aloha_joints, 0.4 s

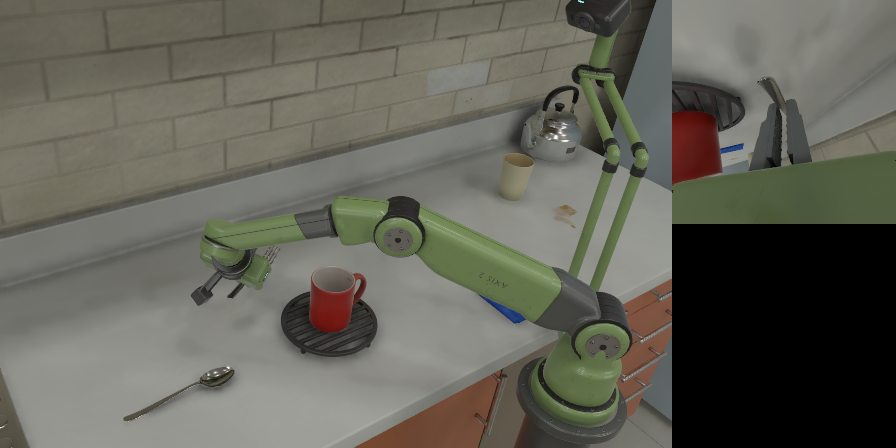R joints -1 64 47 -64 86 93, 574 -136 70, 1 -60 -80, 97 -20 17, 8. Camera 299 806 846, 11 -83 -55, -98 -18 8
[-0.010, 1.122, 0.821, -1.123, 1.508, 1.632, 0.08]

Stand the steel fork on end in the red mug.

[0.081, 0.828, 1.150, -0.850, 1.125, 1.810, 0.00]
